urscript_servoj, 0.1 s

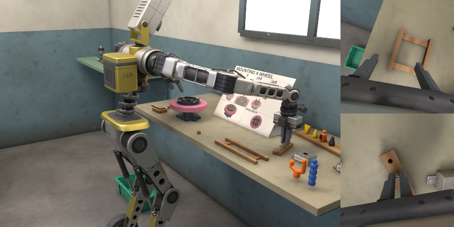R joints 71 70 -83 54 -89 77 -23, 429 -595 36, 0 0 -100, 11 -99 0, 12. L joints 81 69 -97 133 -132 73 77, 417 253 94, 50 5 -87, 9 -100 0, 82. Torso joints 410. Base. Camera -749 -1562 619, 50 81 -30, 85 -52 0
servoj([1.2366, 1.2212, -1.4414, 0.9373, -1.5471, 1.3525, -0.4097]) # right
rq_move(227) # right
servoj([1.4204, 1.1988, -1.6858, 2.3130, -2.3020, 1.2737, 1.3422]) # left
rq_move(64) # left
set_torso([0.410])
set_base([0.000, 0.000, 0.0000])

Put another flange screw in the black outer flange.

servoj([1.2583, 1.2354, -1.4357, 0.9632, -1.5578, 1.3789, -0.4222]) # right
rq_move(255) # right
